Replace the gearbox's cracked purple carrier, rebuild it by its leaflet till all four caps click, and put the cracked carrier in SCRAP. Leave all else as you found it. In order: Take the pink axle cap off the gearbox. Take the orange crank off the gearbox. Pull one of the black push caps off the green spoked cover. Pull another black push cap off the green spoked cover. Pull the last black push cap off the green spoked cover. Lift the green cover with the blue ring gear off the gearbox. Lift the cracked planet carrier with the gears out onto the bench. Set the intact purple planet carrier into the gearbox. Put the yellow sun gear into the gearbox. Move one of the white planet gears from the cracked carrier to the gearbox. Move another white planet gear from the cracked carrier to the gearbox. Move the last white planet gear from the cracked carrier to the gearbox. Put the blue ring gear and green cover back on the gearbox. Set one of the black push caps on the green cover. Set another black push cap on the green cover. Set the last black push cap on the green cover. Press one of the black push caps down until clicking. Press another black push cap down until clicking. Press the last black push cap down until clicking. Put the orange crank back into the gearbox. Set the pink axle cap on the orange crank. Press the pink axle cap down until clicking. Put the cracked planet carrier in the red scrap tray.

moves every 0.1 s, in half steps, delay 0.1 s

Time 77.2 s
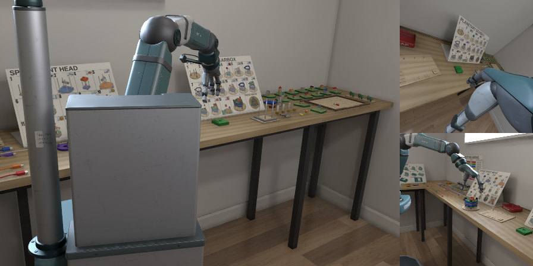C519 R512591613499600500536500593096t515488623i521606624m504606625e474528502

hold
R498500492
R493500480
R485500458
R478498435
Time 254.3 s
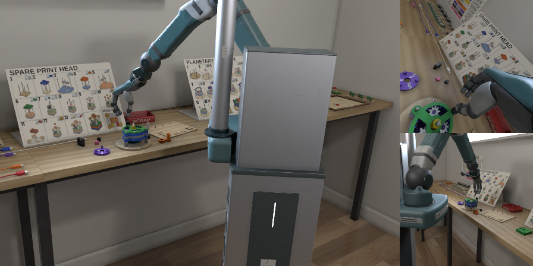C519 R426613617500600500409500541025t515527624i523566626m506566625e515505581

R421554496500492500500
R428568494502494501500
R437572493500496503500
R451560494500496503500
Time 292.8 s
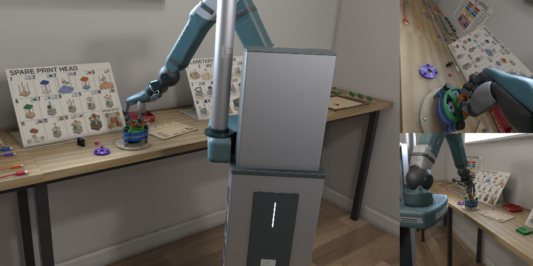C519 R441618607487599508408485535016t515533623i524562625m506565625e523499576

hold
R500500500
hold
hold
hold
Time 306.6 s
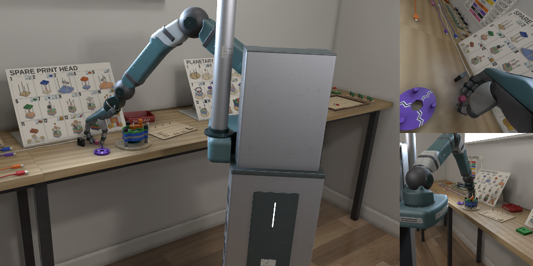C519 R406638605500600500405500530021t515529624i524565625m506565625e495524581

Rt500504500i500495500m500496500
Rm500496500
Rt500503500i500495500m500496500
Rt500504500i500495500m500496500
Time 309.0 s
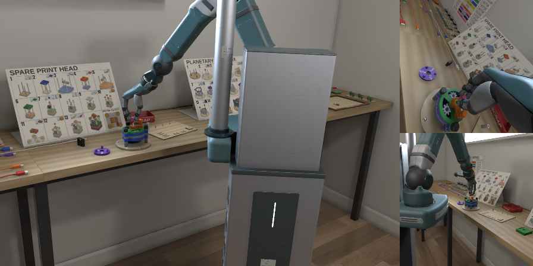C519 R440615607500600500408500540007t516536624i524557625m506558625e524498576

R500500500
hold
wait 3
R503504500
R503508500500500500500
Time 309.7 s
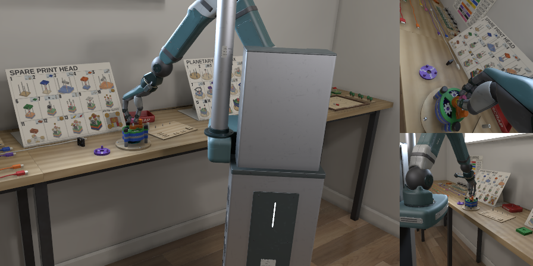C519 R440615608500600500408500540007t516536624i524557625m506558625e524499576

R503508500
R500508500
R500506500
R500506500
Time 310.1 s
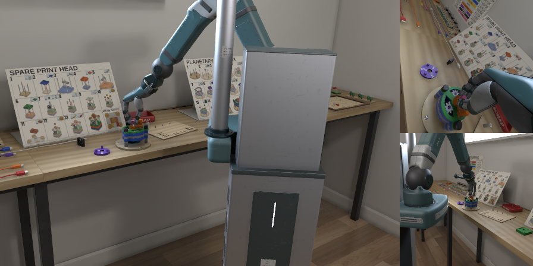C519 R441617607500600500408500540007t516536624i524557625m506558625e523499576

hold
hold
hold
hold
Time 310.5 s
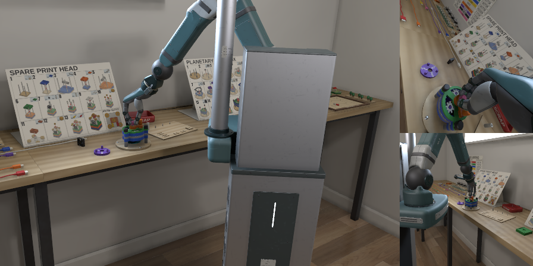C519 R441618607500600500408500540007t516536624i524557625m506558625e523499576

hold
Rt500509497i499496498m500495498
Rt500501500i500499500m500499500
Rt500498500i500502500m500502500
Rt500496500i500504500m500504500
Rt500490500i501512500m500511500
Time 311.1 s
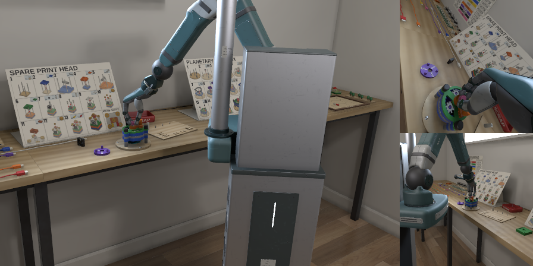C519 R441618607500600500408500540012t516533624i524559625m506560625e523499576

Rt500489500i500513500m500511500
Rt500493500i500508500m500507500
hold
hold
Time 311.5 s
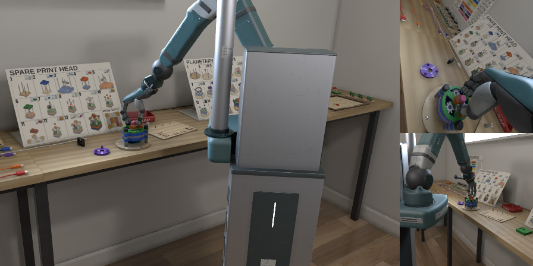C519 R441618607500600500408500540032t515524624i524570625m506570625e523499576

hold
R500494500
R500482500
R500474500
R500472500
R500478500
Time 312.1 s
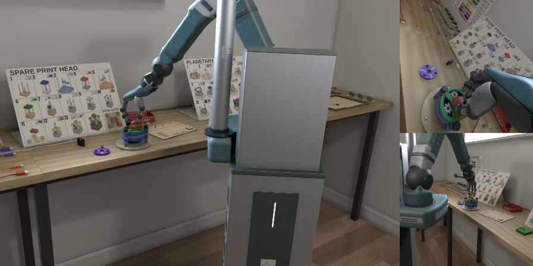C519 R441614607500600500408500540032t515524624i524570625m506570625e525498575

hold
hold
hold
Rt504502501i500504501
Rt528515498i501520500m500513504
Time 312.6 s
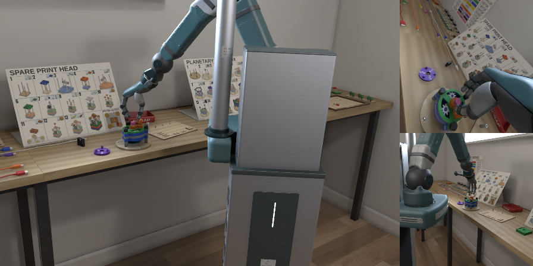C519 R441612607500600500408500540032t516524624i524570625m506570625e526497575

Rt547535485i502548491m500539503
Rt547553468i502559480m499569487
Rt522561456i501550474m498565476
Rt496550462i500526481m498543476
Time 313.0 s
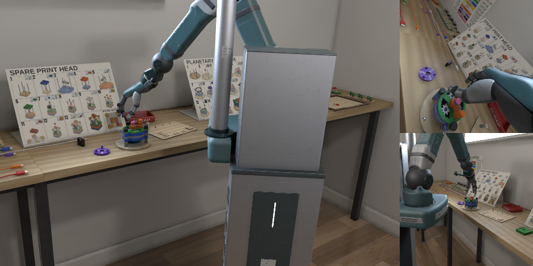C519 R441612607500600500408500540045t567563605i526623614m506623624e526497575

Rt486531476i500512489m499518485
Rt493510492i499501500m499505496
Rt497495504i493478518m499478515
Rt494479513i490445529m499430519
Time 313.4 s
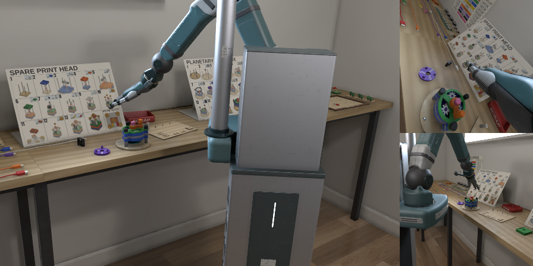C519 R441612607500600500408500540029t560602575i526640601m504651605e526497575

Rt483465513i492420522m501400487
Rt470456503i497430508m502418458
Rt471462494m502460455
Ri501483496
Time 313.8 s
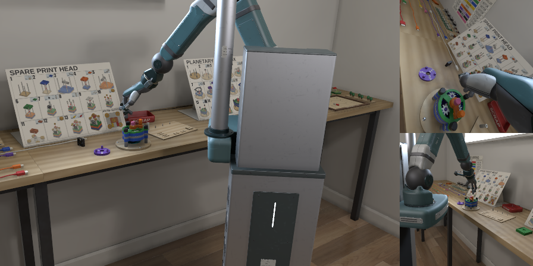C519 R441612607500600500408500540000t538564587i516559627m505547592e526497575

Rt489488495
Rt495497497i501495498m500500495
R502498501502500501500t497497499i501496499
R503496500502500507500
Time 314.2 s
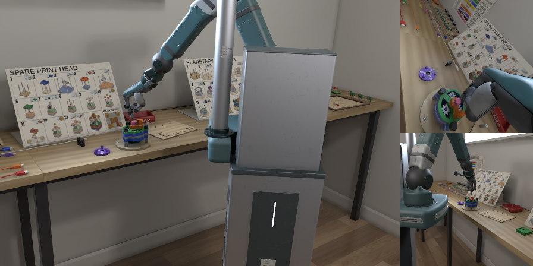C519 R441612607500600500408500540000t522546581i517548624m506544576e526497575

R503494500506500515500
R503492500510500523500i499501501
R506494499512500527500
R507494501513500528500
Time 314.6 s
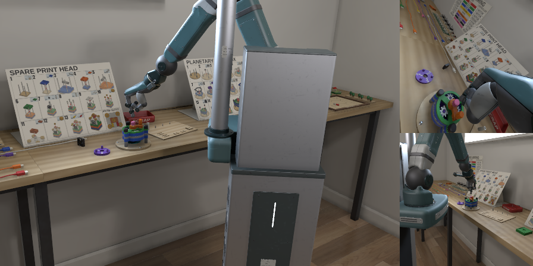C519 R441611608488599505409487539000t521544581i517547624m506544575e529496574

R504504501512500527500
R504522501509500520500
R503534500506500512500
R503530500
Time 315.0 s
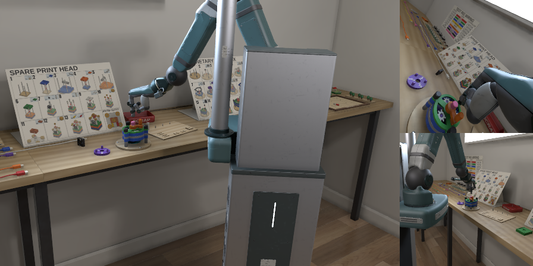C519 R441613608471595513413469538000t521544581i517547624m506544575e525498576

R504522498
R504518498
R505522497
R506526499i500501500
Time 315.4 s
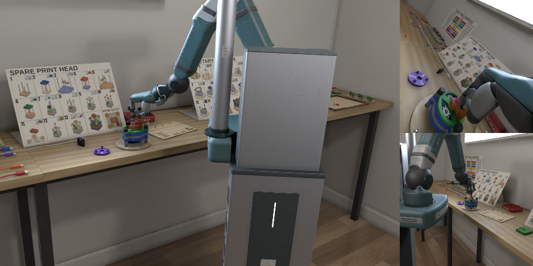C519 R441616608469594514414466538000t521544581i517548625m506544575e523499577

R506526499
hold
R503524500i500499500
hold
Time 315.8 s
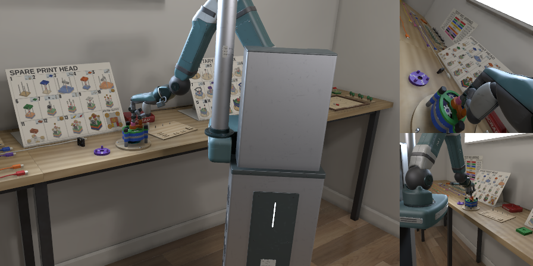C519 R442616608468594514414465538000t521544581i517549625m506544575e522499577

hold
R499514502
R498502503i501497499
R496490505i501496499
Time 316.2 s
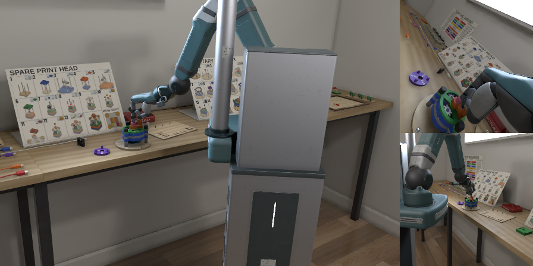C519 R442616608469594513414466538000t521544581i517549625m506544575e523499576

R498478503498500496500
R496476502496500492500
R494480501493500487500i500501500
R494488501492500478500
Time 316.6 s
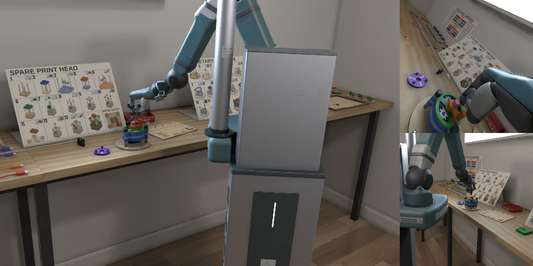C519 R441612608475596511412473539000t521544581i518546624m506544575e527497575

R493492502488500473500
R492494501487500472500i499500500
R493496499488500473500i499500500
R496498499492498481500
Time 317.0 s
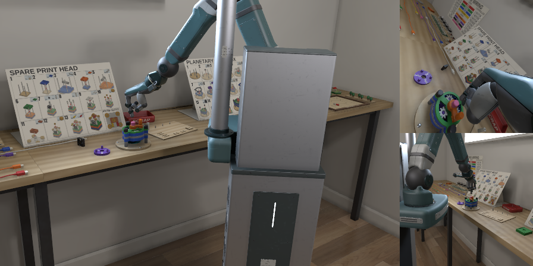C519 R440611608494600502408494540000t521544581i517548624m506544575e527497574

R497498500494500488500
R500498500498500493500
Ri500499500
hold
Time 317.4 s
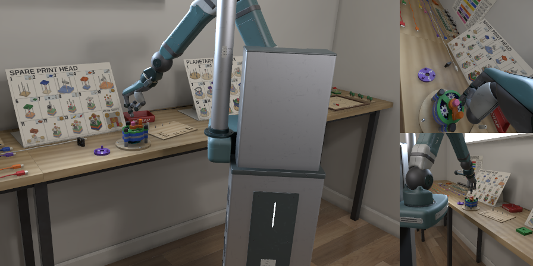C519 R440611608500600500408500539000t521544581i517548624m506544575e527497575

Ri500500501
hold
Rt500500508i499509503m500500504
Rt498492529i498527505m499504522
Rt496468543i503546503m499523542
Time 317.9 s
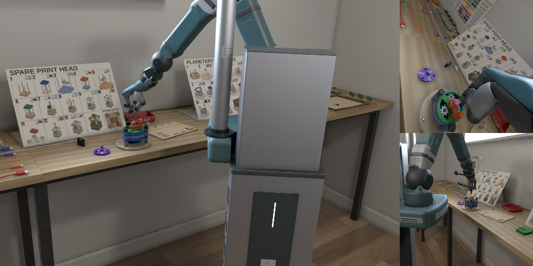C519 R440611608500600500408500539000t521544585i517551625m506544577e527497575

Rt495449534i503545499m501554544
Rt496453516i506533496m501553528
Rt498470500i504519495
Rt499487498i504511497m501519501
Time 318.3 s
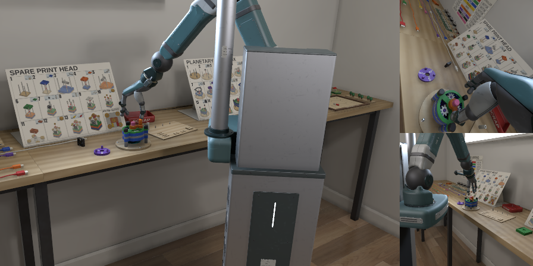C519 R440611608500600500408500539085t516496625i521597627m506594625e527497575

hold
Rm500506500
R498500499500500500500t500510501i501495500m500494499
R491500493500498500500t500517501i500488500m500489499
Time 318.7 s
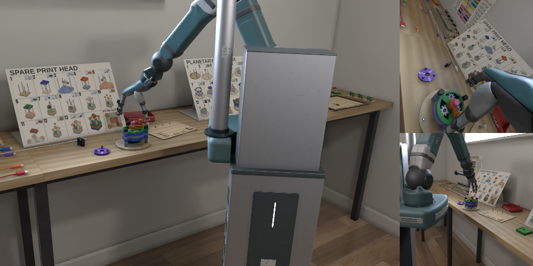C519 R440611608500600500408500539096t515488623i523604625m506606626e526497575

R478498480500494500500m500489500
R458498459500488500500t500505500m500489500
R441500443500484500500t500503500i500499499m500495500
R428500430500482500500i500497500m500495500
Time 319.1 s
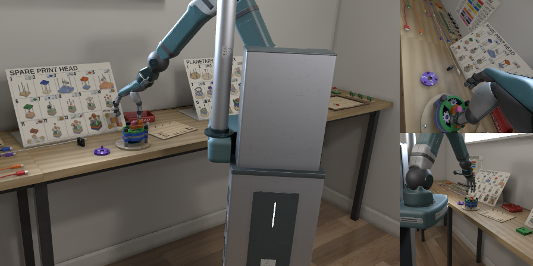C519 R434611602500600500406500534074t515503624i523592625m506592625e522499573

R423502426500482500500t500506500m500501500
R433520434500484500500t500509500i500495500m500498500
R448542446499488502500t500499500i501499500
R466564463499492502500t500497500
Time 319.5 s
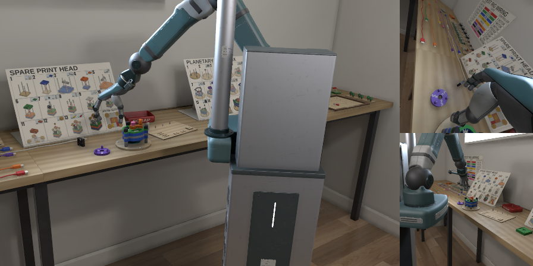C519 R419613588501600500402501522064t515510624i523588625m506590625e512505571

R482576478i500501500
R492564491
R498542496
R501520498
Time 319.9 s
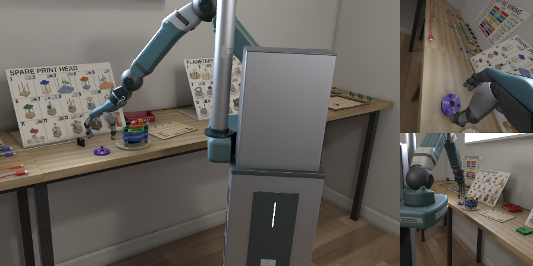C519 R415627584501600500402501519068t515506624i524588625m506589625e504511571

hold
hold
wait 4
R500508500
R500520500
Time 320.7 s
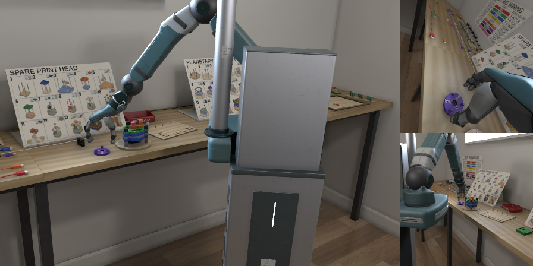C519 R415629584500600500402500519068t515506624i524588625m506589625e503512571

R500534500
R500540500
R502534501
R500524500
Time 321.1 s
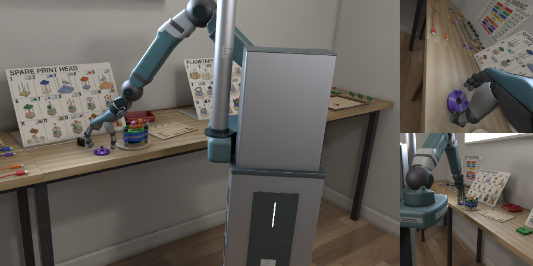C519 R416636584500600500402500519068t515506624i524588625m506589625e499516572

R500514500
hold
hold
Rt500511500i500489500m500489500
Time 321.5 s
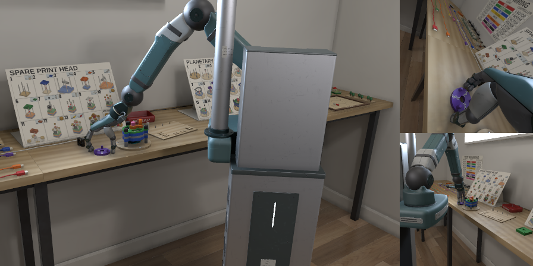C519 R415638584500600500402500519068t515506624i524588625m506588625e498517572

Rt500504500i500498500m500498500
Rt500508500i500496500m500496500
Rt500510500i500496500m500496500
hold
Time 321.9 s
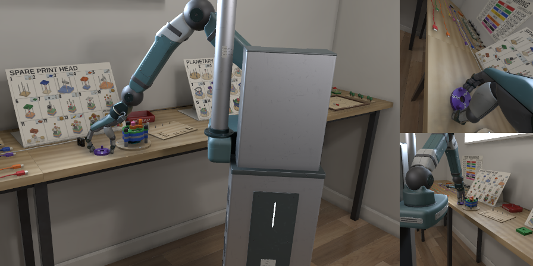C519 R415638584500600500402500519056t515512624i524583625m506583625e499517572

Rt501509499i500495500
Rt501509499i500495500m500496500
Ri500495500
Rt500509499i500494499m500495499
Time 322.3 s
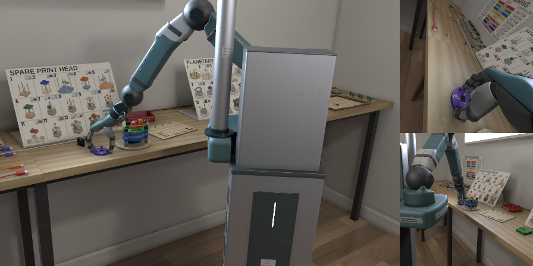C519 R415638584500600500402500519050t515515624i524580625m506580625e499517572

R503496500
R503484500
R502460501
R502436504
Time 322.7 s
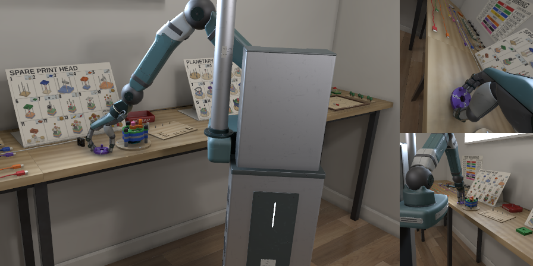C519 R416634584500600500402500519049t515515624i524579625m506580625e501514572

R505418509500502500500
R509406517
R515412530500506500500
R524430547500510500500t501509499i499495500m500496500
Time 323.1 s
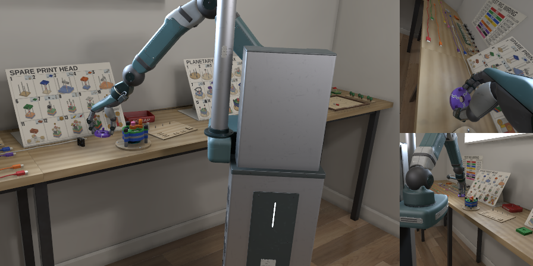C519 R417616588500600500402500522040t515521624i524576625m506576624e511505571

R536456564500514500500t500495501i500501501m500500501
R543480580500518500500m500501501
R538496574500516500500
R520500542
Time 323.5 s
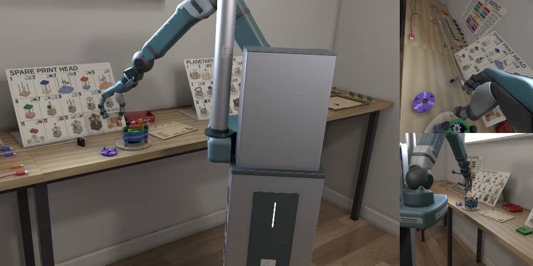C519 R425610602499600500406499533044t515518625i524577626m506576625e518501575

hold
hold
R499498489500498500500t500493500i500507500m500508500
R497496475500496500500t500488500i500512500m500512500
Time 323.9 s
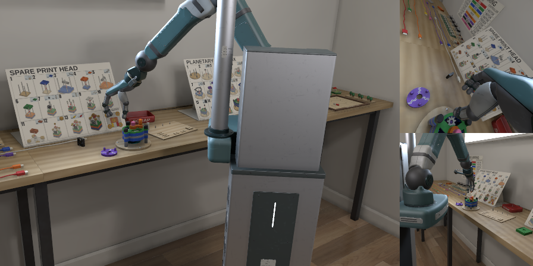C519 R426610603500600500406500533047t515516625i524578626m506578625e518501575

R495494455500490500500
R492492440500488500500
R493502435500486500500
R494516444500488500500
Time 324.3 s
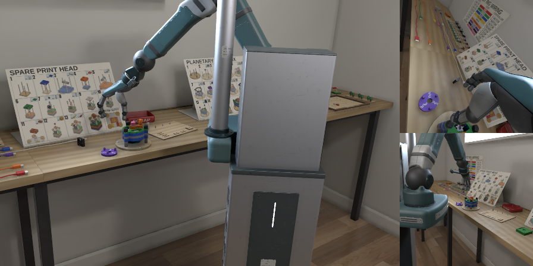C519 R424609592499600500403499525068t515505625i524588626m506588625e519500571

R496540463
R498562483498498499500
R499572494
R498568499
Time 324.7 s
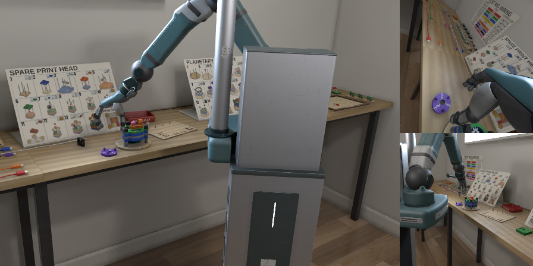C519 R424621587500600500403500522069t515505625i524588626m506588625e512505571

R498550499
R501530498
R501512498
hold
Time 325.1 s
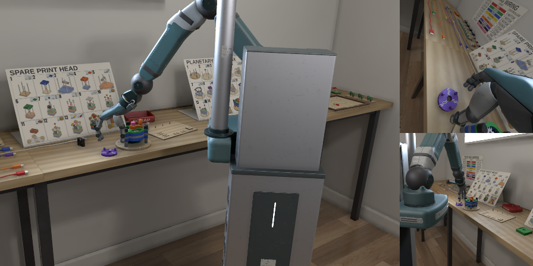C519 R424629587500600500403500522069t515505625i524588626m506588625e508508572

R500500500
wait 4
R496508492500498500500
R494518482500496500500
R492530478500494500500
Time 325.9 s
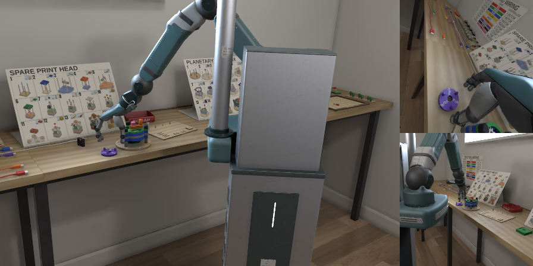C519 R423630586500600500402500521069t515505625i524588626m506588625e506509572

R494536482
R497536490
R500532497
R501518498
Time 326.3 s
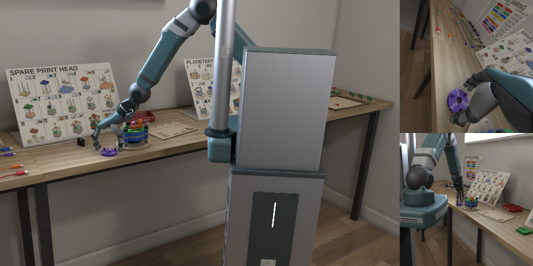C519 R422637583500600500402500519069t515505625i524588626m506588625e502513571

R501506498
hold
Rt500502500i500499500m500498500
Rt500506500i500497500m500496500
Rt501509500i500496500m500495500
Rt501509500i500496500m500495500
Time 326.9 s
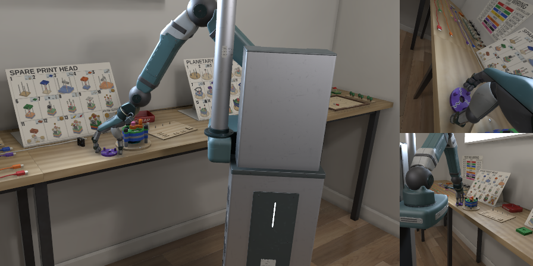C519 R422638583500600500402500519066t515507625i524587625m506587625e501514572

Rt501509500i500495500m500495500
Rt500508500i500495500m500495500
Rt500508499i500494500m500495500
Rt500508499i500495500m500496500
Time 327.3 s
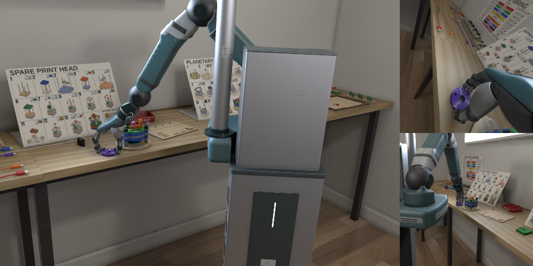C519 R422638583500600500402500519054t515513625i524582625m506581625e501514571

R500502500t500508499i500494500m500495500
R502490501t500508499i499494499m500494499
R502474501
R500452500t501509499
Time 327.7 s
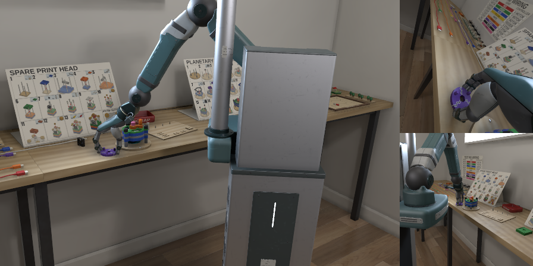C519 R422637583500600500402500519050t515514624i524580625m506579625e503512571

R500436500
R500430500
R500428500
R500428500
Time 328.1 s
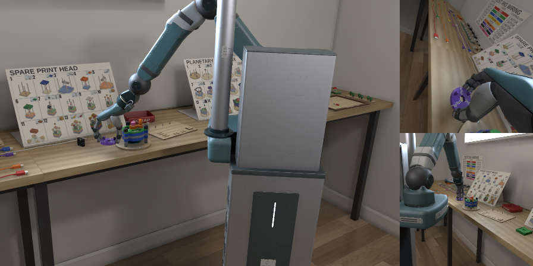C519 R422624583500600500402500519050t516514624i524580625m506578625e511505570

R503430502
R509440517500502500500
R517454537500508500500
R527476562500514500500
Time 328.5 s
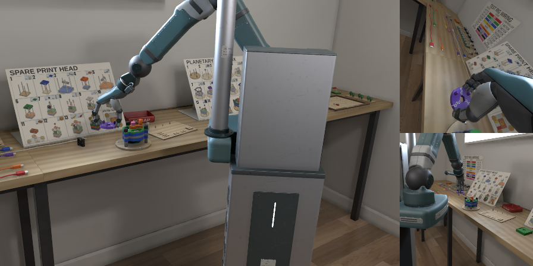C519 R423610585500600500402500521050t516514624i524580625m506578625e519500569

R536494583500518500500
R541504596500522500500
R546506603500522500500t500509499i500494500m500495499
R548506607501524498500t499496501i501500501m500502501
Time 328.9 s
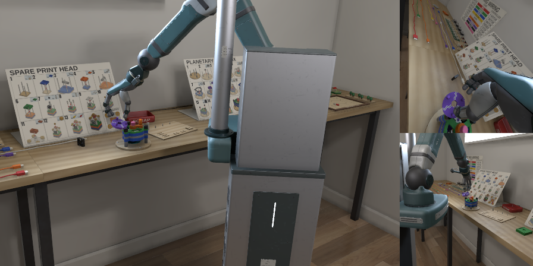C519 R431609602500600500406500534038t516522624i523576625m506574624e523499574

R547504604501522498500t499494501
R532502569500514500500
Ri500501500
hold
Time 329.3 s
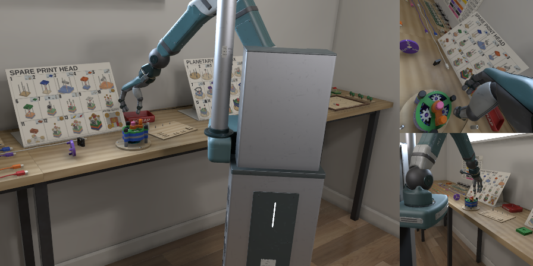C519 R438609619500600500411500546044t515517624i524576626m506577625e525499579

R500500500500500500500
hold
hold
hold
